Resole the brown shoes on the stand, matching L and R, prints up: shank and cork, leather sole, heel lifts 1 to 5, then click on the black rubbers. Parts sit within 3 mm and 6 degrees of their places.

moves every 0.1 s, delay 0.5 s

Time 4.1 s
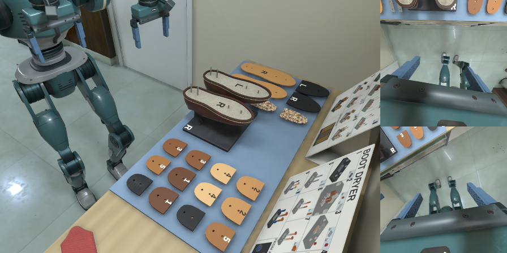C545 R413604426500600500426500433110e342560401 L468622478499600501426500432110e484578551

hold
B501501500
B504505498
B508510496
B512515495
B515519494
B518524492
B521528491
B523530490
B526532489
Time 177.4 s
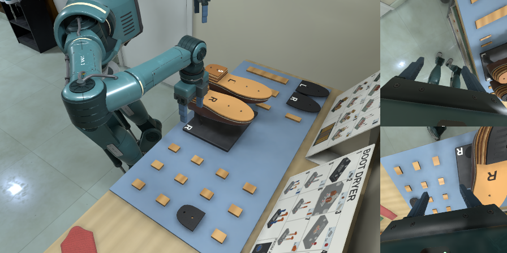C545 R501651408500600500558500581075e441595359 L512632548500600500528500404092e474583612

R499518452
R499521453
R499525457e494503501
R499528461e499503501
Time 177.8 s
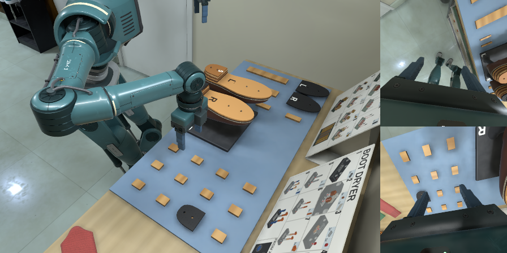C545 R500657387500600501558500581075e429597357 L512632548500600500528500404092e474583612

R499530468e503502501
R500530477
R500528486
R500524493
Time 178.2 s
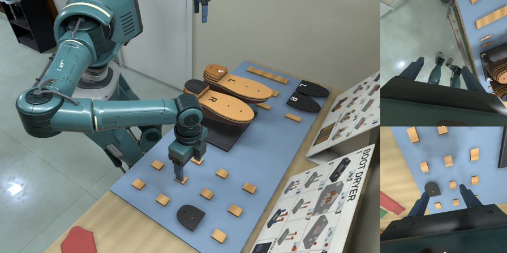C545 R498666366500600501558500581075e424597357 L512632548500600501528500404092e474583612

R500518497500500499500
R500511499
R500506500
hold
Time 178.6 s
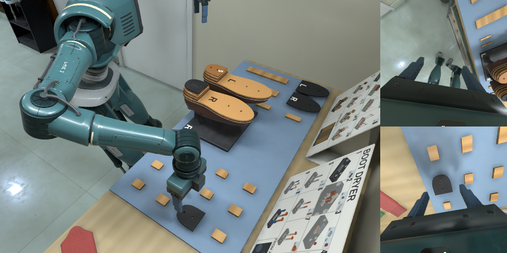C545 R498679353500600500558500581075e427598357 L512632548500600501528500404092e474583612

hold
hold
R500500500
hold
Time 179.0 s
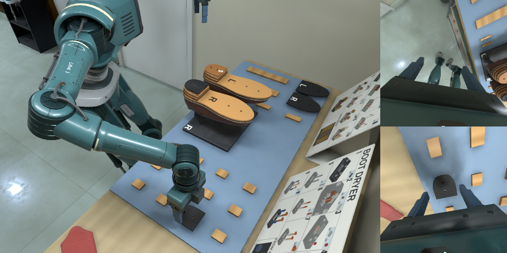C545 R497686352500600500558499582075e429599357 L512632548500600501528500404092e474583612

hold
R501507501
R501513501
R500515501
R500513501
R500510500
R500507500
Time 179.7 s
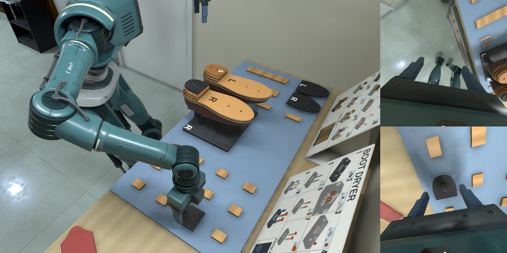C545 R498688352500600500558499581075e430599357 L512632548500600501528500404092e474583612

R500504500
hold
hold
R500500500499500500479
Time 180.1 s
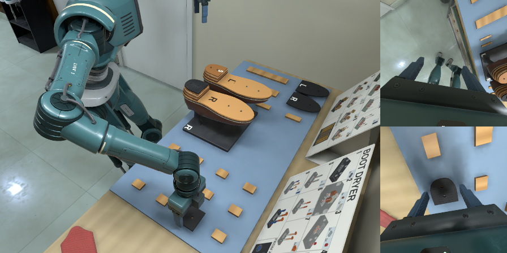C545 R498693352500600500558499581075e433599358 L512632548500600501528500404092e474583612

hold
hold
hold
R500498500
R500489500
